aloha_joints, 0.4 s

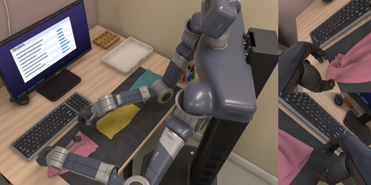R joints -44 36 1 66 -30 -83 61, 520 89 785, -2 6 -100, 95 -32 -3, 40, tips 15 19 124, 23 74 126, 6 74 125, -10 40 66, -22 39 60. L joints 58 67 -89 68 83 -47 -21, 593 311 805, -2 -5 -100, -90 44 -1, 50, tips 15 -15 125, 24 -80 125, 6 -80 125, -10 -40 66, -22 -39 59. Torso joints 545. Base. Camera 187 761 1843, 9 -66 -74, -98 -18 4
[1.017, 1.163, -1.550, 1.179, 1.452, -0.827, -0.371, 0.52, 0.015, -0.015, 0.125, 0.024, -0.080, 0.125, 0.006, -0.080, 0.125, -0.010, -0.040, 0.066, -0.022, -0.039, 0.059, -0.762, 0.632, 0.016, 1.158, -0.522, -1.442, 1.065, 0.42, 0.015, 0.019, 0.124, 0.023, 0.074, 0.126, 0.006, 0.074, 0.125, -0.010, 0.040, 0.066, -0.022, 0.039, 0.060, 0.545, 0.000, 0.000, 0.000]

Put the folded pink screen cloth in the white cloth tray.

[0.979, 1.151, -1.509, 1.115, 1.532, -0.871, -0.545, 0.50, 0.015, -0.016, 0.125, 0.023, -0.078, 0.125, 0.006, -0.079, 0.125, -0.010, -0.040, 0.066, -0.021, -0.039, 0.059, -0.764, 0.657, 0.013, 1.118, -0.528, -1.432, 1.076, 0.42, 0.015, 0.019, 0.124, 0.023, 0.074, 0.126, 0.006, 0.074, 0.125, -0.010, 0.040, 0.066, -0.021, 0.039, 0.059, 0.545, 0.000, 0.000, 0.000]
